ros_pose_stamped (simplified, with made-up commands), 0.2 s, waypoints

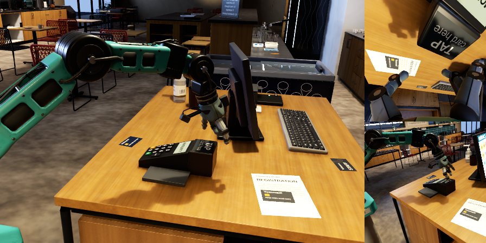R 487 -512 126, 17 -33 -93, 87 49 -1, 60, tips 0 -39 115, 19 85 110, 0 37 116, -19 86 108. Camera -429 -573 517, 92 18 -36, 20 -98 2
pose: {position: {x: 0.4873, y: -0.5122, z: 0.1263}, orientation: {x: 0.496, y: 0.847, z: -0.101, w: 0.161}}
gripper: {position: 0.0603}
thumb: {thumb_x: 0.0000, thumb_y: -0.0385, thumb_z: 0.1145}
index: {index_x: 0.0193, index_y: 0.0849, index_z: 0.1098}
middle: {middle_x: 0.0000, middle_y: 0.0366, middle_z: 0.1161}
ring: {ring_x: -0.0193, ring_y: 0.0863, ring_z: 0.1081}

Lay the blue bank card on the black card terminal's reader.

pose: {position: {x: 0.5112, y: -0.4604, z: 0.1326}, orientation: {x: 0.442, y: 0.883, z: -0.082, w: 0.133}}
gripper: {position: 0.0606}
thumb: {thumb_x: 0.0000, thumb_y: -0.0382, thumb_z: 0.1140}
index: {index_x: 0.0193, index_y: 0.0867, index_z: 0.1087}
middle: {middle_x: 0.0000, middle_y: 0.0367, middle_z: 0.1168}
ring: {ring_x: -0.0193, ring_y: 0.0862, ring_z: 0.1081}
